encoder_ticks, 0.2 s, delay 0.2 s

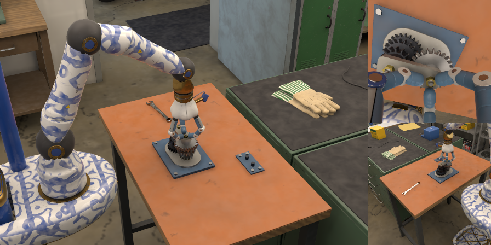R joints 8 16 10 111 -4 53 105, 470 0 105, 1 0 -100, -20 -98 0, 18, tips 0 -18 133, 15 8 133, -13 8 132. Torso joints 509. Base. Camera -28 -1233 1078, 31 76 -57, 92 -39 -2
2141,2233,2157,3312,2006,2646,3241,18,0,-18,133,15,8,133,-13,8,132,509,0,0,2048

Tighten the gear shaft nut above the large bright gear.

2246,2240,2277,3311,1966,2648,2710,20,0,-18,133,15,9,133,-15,9,133,509,0,0,2048
